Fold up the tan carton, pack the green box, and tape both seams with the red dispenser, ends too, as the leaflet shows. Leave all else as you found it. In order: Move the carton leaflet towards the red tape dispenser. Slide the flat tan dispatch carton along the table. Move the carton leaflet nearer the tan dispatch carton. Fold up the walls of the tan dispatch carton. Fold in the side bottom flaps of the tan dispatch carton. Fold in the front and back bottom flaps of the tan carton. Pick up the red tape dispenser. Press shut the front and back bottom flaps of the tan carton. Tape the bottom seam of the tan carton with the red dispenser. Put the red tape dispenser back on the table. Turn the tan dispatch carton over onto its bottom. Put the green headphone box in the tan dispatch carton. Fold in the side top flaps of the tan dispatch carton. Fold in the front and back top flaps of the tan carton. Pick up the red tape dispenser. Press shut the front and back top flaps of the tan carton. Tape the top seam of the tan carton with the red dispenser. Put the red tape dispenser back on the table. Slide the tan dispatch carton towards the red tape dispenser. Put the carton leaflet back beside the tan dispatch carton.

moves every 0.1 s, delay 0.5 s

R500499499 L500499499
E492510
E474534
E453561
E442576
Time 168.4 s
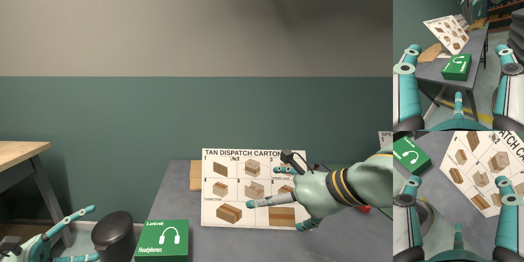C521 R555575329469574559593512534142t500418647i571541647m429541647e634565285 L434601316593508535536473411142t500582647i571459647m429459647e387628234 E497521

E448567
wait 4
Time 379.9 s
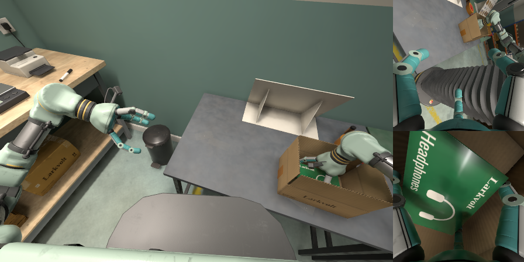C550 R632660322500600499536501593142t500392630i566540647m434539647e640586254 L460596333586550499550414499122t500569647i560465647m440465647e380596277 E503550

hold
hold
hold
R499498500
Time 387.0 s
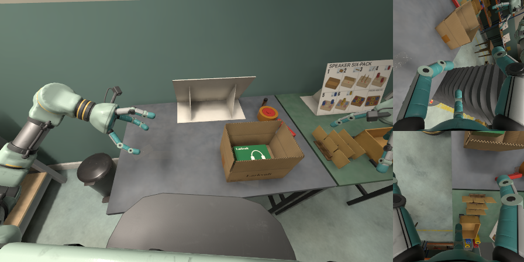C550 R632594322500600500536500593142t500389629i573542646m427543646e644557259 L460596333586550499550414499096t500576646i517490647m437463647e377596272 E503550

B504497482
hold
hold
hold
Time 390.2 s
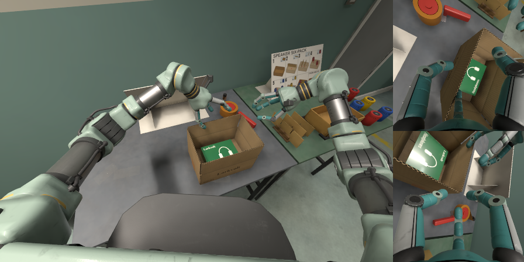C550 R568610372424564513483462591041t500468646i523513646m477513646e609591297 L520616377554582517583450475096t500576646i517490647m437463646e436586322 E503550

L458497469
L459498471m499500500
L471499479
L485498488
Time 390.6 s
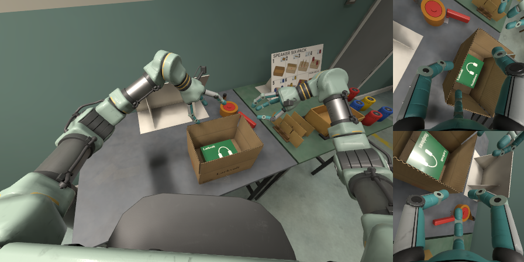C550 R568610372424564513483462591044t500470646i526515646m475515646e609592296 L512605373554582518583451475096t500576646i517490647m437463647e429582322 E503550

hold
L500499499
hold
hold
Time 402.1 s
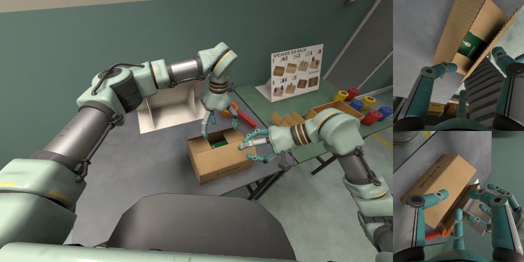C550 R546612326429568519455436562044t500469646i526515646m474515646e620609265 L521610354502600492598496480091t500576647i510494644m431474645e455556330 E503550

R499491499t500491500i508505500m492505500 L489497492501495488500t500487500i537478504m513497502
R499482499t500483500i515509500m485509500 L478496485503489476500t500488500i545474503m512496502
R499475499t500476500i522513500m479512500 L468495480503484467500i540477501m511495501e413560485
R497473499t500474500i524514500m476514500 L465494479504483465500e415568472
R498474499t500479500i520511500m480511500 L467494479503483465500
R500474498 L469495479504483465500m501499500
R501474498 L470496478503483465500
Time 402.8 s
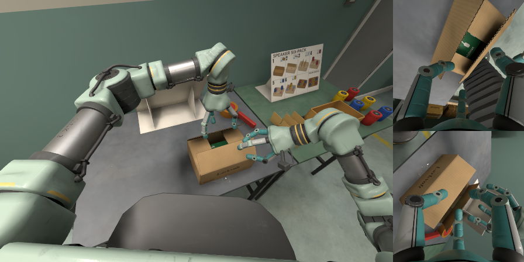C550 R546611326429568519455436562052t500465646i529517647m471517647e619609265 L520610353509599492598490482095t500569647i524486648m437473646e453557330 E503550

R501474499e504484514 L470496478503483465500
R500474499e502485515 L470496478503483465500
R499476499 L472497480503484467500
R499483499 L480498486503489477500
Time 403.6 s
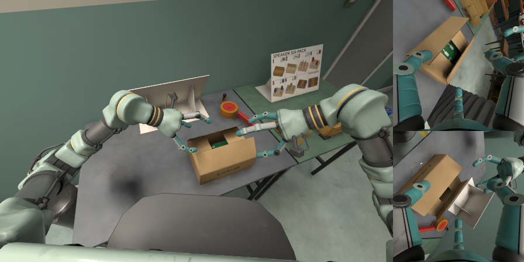C550 R547594327429568519455436562118t500433647i558533647m442533647e625597274 L501606339578560520559420512111t500564647i555469647m445468646e403601300 E503550

hold
L499498498
hold
B500497503
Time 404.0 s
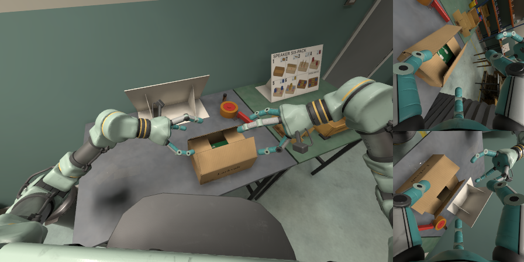C550 R547591327429568519455436562118t500433647i558533647m442533647e626594276 L498606337584547527545412514111t500564647i555469647m445468646e398610286 E503550

B502490513
B504478528
B507467543
B509457556
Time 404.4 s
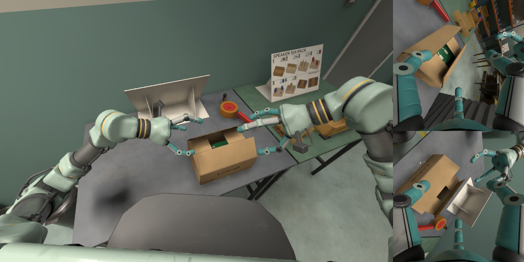C550 R547591327429568519455436562118t500433647i558533647m442533647e626594276 L498606337584547527545412514111t500564647i555469647m445468646e398611285 E503550

B511449566
B512443573
B513440577
B514441578
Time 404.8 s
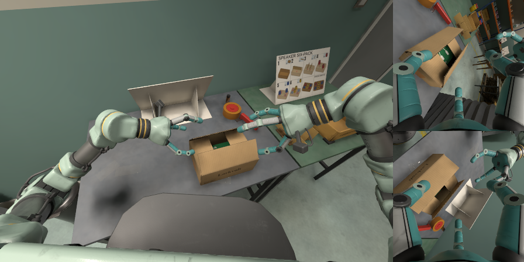C550 R547591327430568519455436562118t500433647i558533647m442533647e627594274 L499606337584546527544411514111t500564647i555469647m445468646e399610287 E503550

B513443575
B512448569
B510454560
B508464548
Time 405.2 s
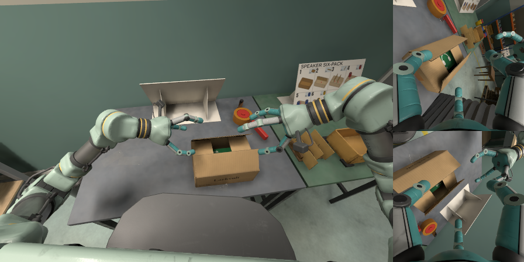C550 R547591327429568519455436562118t500433647i558533647m442533647e624594273 L498605338584547527545412514111t500564647i555469647m445468646e397611288 E503550

B505474533
B502486517
hold
hold
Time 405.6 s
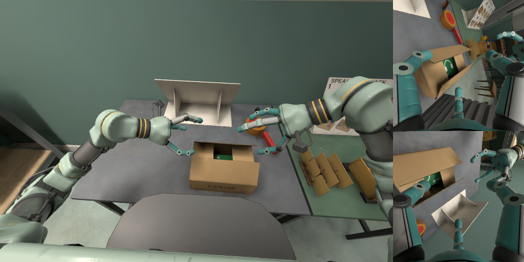C550 R546591327429568518455436562118t500433647i558533647m442533647e624594273 L498606337584547527545412514111t500564647i555469647m445468646e396610287 E503550

hold
hold
hold
R511508507493512500500
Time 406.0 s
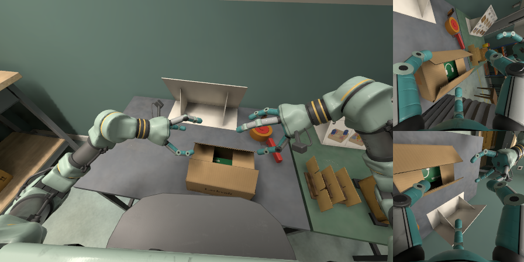C550 R546591327429568518455436562118t500433647i558533647m442533647e624594276 L497606337584547527545412514111t500564647i555469647m445468646e396610284 E503550

R519517515487524500500
R526524521481533500500e508500487
R527526523480535500500
R527526523480535500500
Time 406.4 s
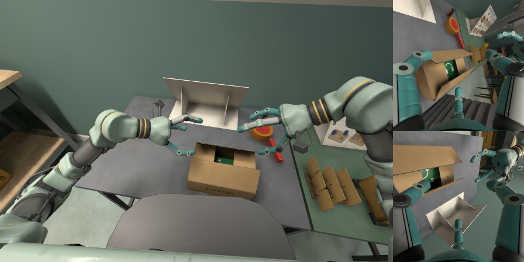C550 R547591327429568519455436562118t500433647i558533647m442533647e627594276 L498606337584547527545412514111t500564647i555469647m445468646e398611285 E503550

R527526524480536500500 L499499499
R528526524481536499500e501496501
R528525524481536500500e499496505
R527525524481535500500e497497509
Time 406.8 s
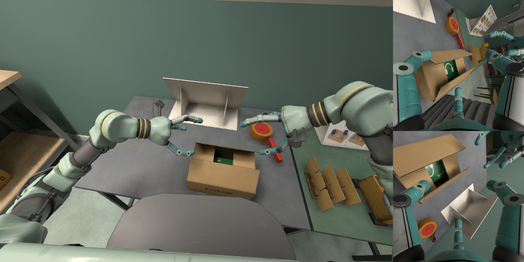C550 R553597332435572526475447581118t500433647i558533647m442533647e628594273 L498606337584547527545412514111t500564647i555469647m445468646e398610285 E503550

R527525524480535500500e496495513
R527525524480535499500e494495516
R527525524480536499500e492495518
R528526525480536499500e490495521
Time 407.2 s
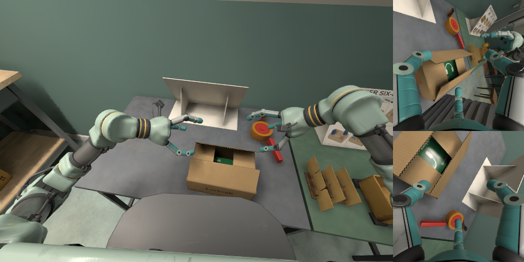C550 R563607341448579533513469594118t500433647i558533647m442533647e630592271 L498606337584547527545412514111t500564647i555469647m445468646e398611285 E503550

R528525525480536500500e488495523
R528525525481535500500e485495526
R527525525481535500500e482496527
R528525525481535499500
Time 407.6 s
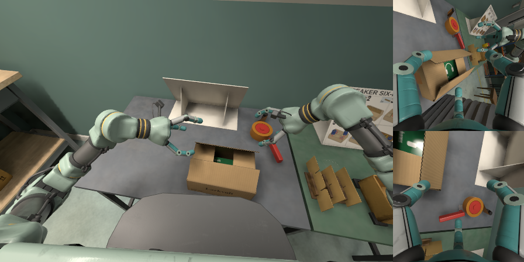C550 R573616350462587531552492585118t500433647i558533647m442533647e629591274 L498606337584547527545412514111t500564647i555469647m445468646e398611285 E503550

R528525525480535499500
R528526525480535499500
R526524524481533499500
R518516516487524499500
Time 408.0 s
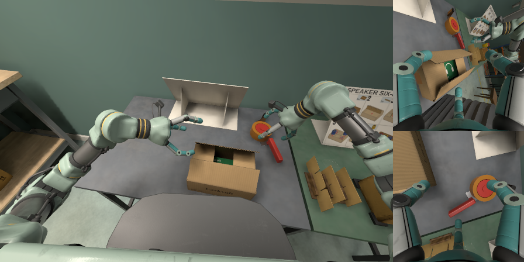C550 R583626359474594523583509555118t500433647i558533647m442533647e626589281 L498606337584547527545412514111t500564647i555469647m445468646e398611285 E503550

hold
R502500500
hold
R499498498501500500500
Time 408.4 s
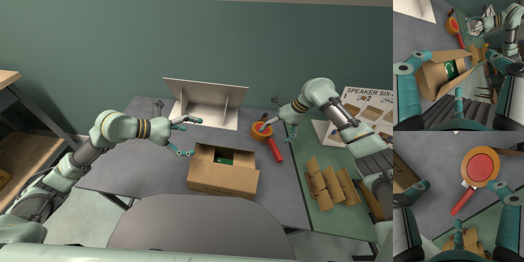C550 R594636368481598508598518513118t500433647i558533647m442533647e618586292 L498606337584547527545412514111t500564647i555469647m445468646e398611285 E503550

R499499499t500511500i504503500m496503500
Rt500523502i509506498m491506498
Rt500522501i509506498m485509495
Rt500521499i509505498m485509494
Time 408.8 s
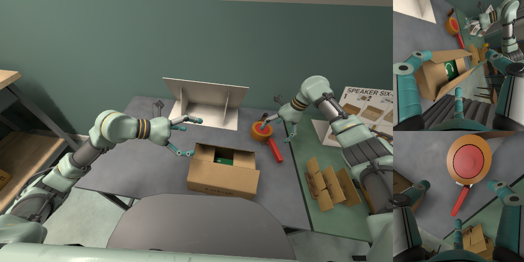C550 R597639371483598502598517496118t500433647i558533647m442533647e612584298 L498606337584547527545412514111t500564647i555469647m445468646e398611284 E503550

Rt500514498i507504498m487507494
Ri506503499m490505496
Rt500504499i505503499m493504497
Ri505503499m495503498
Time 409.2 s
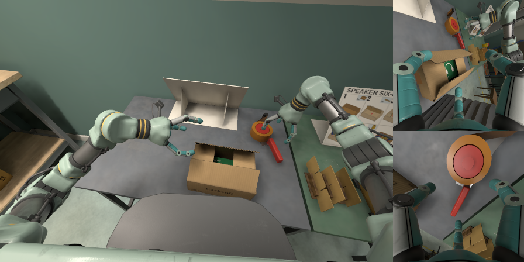C550 R597639371483598503598518496116t500448648i563537646m436537646e613584298 L498606337584547527545412514111t500564647i555469647m445468646e398611285 E503550

Ri505503498m495503497
Ri506503498m495503498
Rt500501500i505503498m495503498
Rm496503497
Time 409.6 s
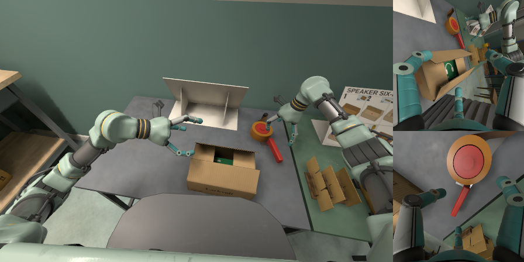C550 R597639371483598503598518496123t500465646i572542644m421545640e613584298 L498606337584547527545412514111t500564647i555469647m445468646e398611285 E503550

Rt500501499i501501499m496502497
Rt500501499
R500501498t500501499
R501519497500499500500t500501499m499501499
R501539496t500501499
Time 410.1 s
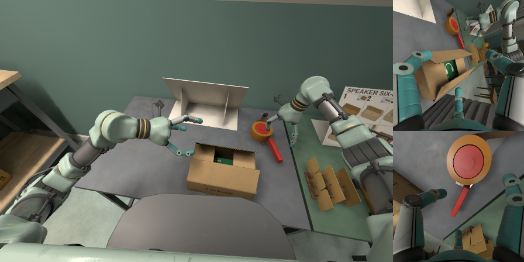C550 R597639371483598503598518496136t500467646i581547641m413550636e613584298 L498606337584547527545412514111t500564647i555469647m445468646e398611285 E503550

R501552496
R501551497
R500543498
R499534498
R493520498
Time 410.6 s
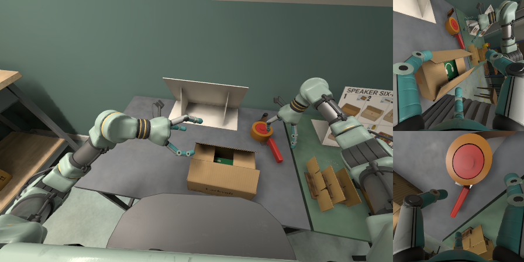C550 R598643371483598503598518496137t500468644i581547641m410552634e612585298 L498606337584547527545412514111t500564647i555469647m445468646e398611285 E503550

R489508497
R489501497
R494498498
hold
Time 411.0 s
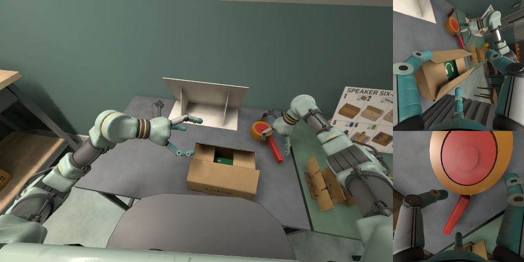C550 R598660370482598502598518497137t500469644i581547641m410552633e607592298 L498606337584547527545412514111t500564647i555469647m445468646e398611284 E503550

Ri500499500
Ri500498501
hold
Ri501497501
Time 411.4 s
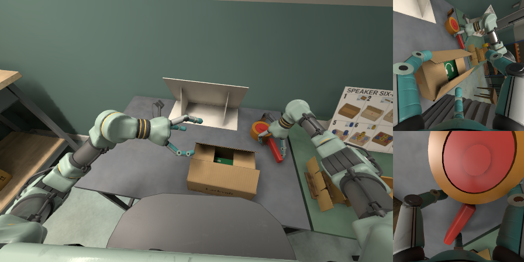C550 R595664370483598503598518497137t500469644i581547641m410552633e605595298 L498606337584547527545412514111t500564647i555469647m445468646e398611285 E503550

R499497499
Ri499498502
Ri498499502
Ri496500501
Ri499503498
R499498499i503506495
Ri503504496
Rt500510502i501500499
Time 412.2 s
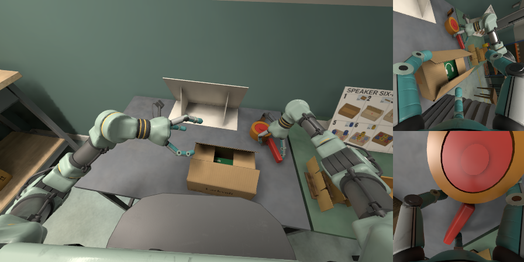C550 R595664370482598503598518496137t500469644i582546641m410552633e605595298 L498606337584547527545412514111t500564647i555469647m445468646e398611285 E503550

Rt500512501i499497502
Rt500521492
Rt500523488
Rt500521487
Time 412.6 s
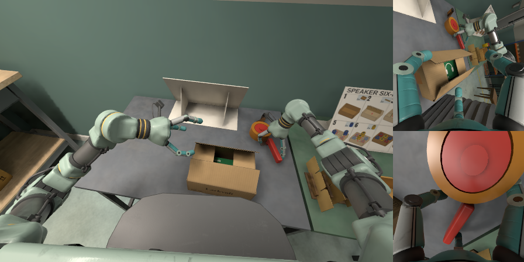C550 R595664370482598503598518497137t500469644i580548640m410552633e605595298 L498606337584547527545412514111t500564647i555469647m445468646e398611285 E503550

Rt500518487
Rt500516488
Rt500515486
Rt500514485m500498501
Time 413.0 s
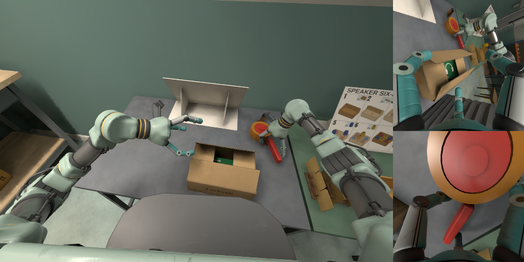C550 R595664370482598503598518497129t500481644i582548640m410552633e605595298 L498606337584547527545412514111t500564647i555469647m445468646e398611285 E503550

R500498498t500513485i499496502m500495502
Ri498491504m500491504
Ri497487505m500488505
Ri496484506m500488505
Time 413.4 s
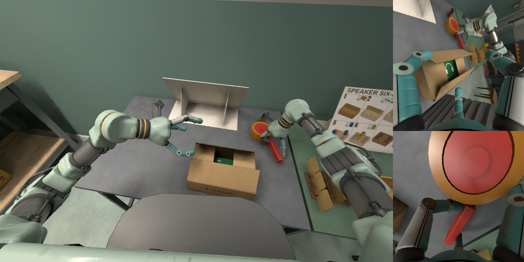C550 R595664370482598503598518497119t500503630i581548640m410553633e605595298 L498606337584547527545412514111t500564647i555469647m445468646e398611285 E503550

Ri495484506m502486506
R499495499
R499490499
R499479499
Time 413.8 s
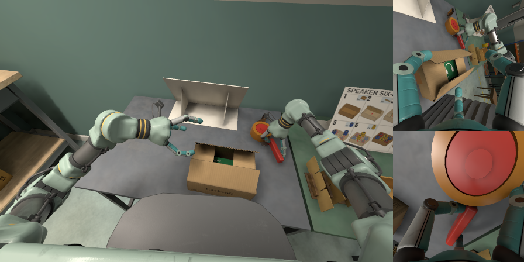C550 R595664370482598503598518497124t500506628i582551639m409555632e605595298 L498606337584547527545412514111t500564647i555469647m445468646e398611285 E503550

R500466499
R499455499
R500449498
R499444497503500500500
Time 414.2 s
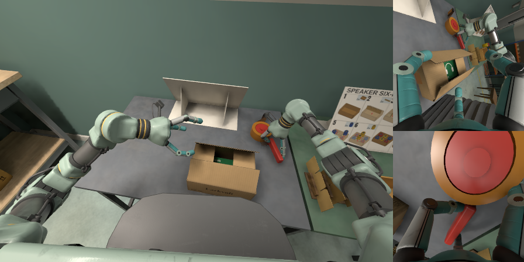C550 R595664370482598503598518497120t500504630i581547641m407551633e605595298 L498606337584547527545412514111t500564647i555469647m445468646e398611285 E503550

R499439494508500499500
R498436491512500498500
R498434489514500498500
R498434489515500498500
